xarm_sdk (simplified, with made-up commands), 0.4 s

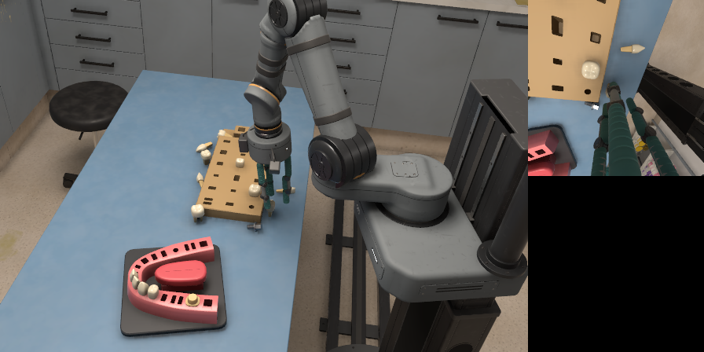R 302 -221 917, -13 5 -99, -74 -67 6, 41. Base. Camera 505 818 1869, -13 -76 -64, -99 12 5
arm.set_servo_cartesian([302.0, -221.0, 917.1, 176.4, 7.0, -48.1])
arm.set_gripper_position(275)
base.move(0.0, 0.0, 0.0)

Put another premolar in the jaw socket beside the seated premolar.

arm.set_servo_cartesian([301.4, -221.9, 907.7, 175.5, 6.8, -48.7])
